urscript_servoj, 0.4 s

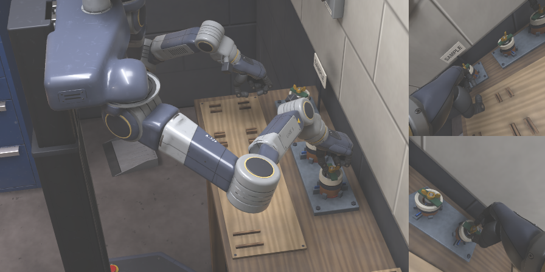R joints 37 77 -100 90 44 -58 61, 567 -121 99, 0 1 -100, 99 11 0, 11, tips 12 28 124, 16 65 125, 7 43 74, -10 40 67, -22 39 60. L joints 70 34 -91 125 16 -89 37, 419 180 120, 0 -1 -100, -100 -2 0, 12, tips 18 -28 106, 18 -66 108, 6 -43 74, -10 -40 66, -21 -39 59. Torso joints 608. Base. Camera 112 -1357 1299, 8 76 -64, 99 -14 -5
servoj([0.6542, 1.3366, -1.7472, 1.5774, 0.7708, -1.0159, 1.0675]) # right
rq_move(225) # right
set_thumb([0.012, 0.028, 0.124]) # right
set_index([0.016, 0.065, 0.125]) # right
set_middle([0.007, 0.043, 0.074]) # right
set_ring([-0.010, 0.040, 0.067]) # right
set_little([-0.022, 0.039, 0.060]) # right
servoj([1.2242, 0.6020, -1.5803, 2.1859, 0.2750, -1.5519, 0.6480]) # left
rq_move(223) # left
set_thumb([0.018, -0.028, 0.106]) # left
set_index([0.018, -0.066, 0.108]) # left
set_middle([0.006, -0.043, 0.074]) # left
set_ring([-0.010, -0.040, 0.066]) # left
set_little([-0.021, -0.039, 0.059]) # left
set_torso([0.608])
set_base([0.000, 0.000, 0.0000])

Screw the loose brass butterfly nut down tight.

servoj([0.5146, 1.2921, -1.6904, 1.5362, 0.6489, -1.3501, 1.4888]) # right
rq_move(255) # right
set_thumb([0.017, 0.043, 0.121]) # right
set_index([0.018, 0.051, 0.121]) # right
set_middle([0.007, 0.043, 0.071]) # right
set_ring([-0.010, 0.040, 0.064]) # right
set_little([-0.021, 0.039, 0.057]) # right
servoj([1.2286, 0.6006, -1.5848, 2.1862, 0.2733, -1.5494, 0.6474]) # left
rq_move(224) # left
set_index([0.017, -0.066, 0.108]) # left
set_base([0.000, 0.000, -0.0003])
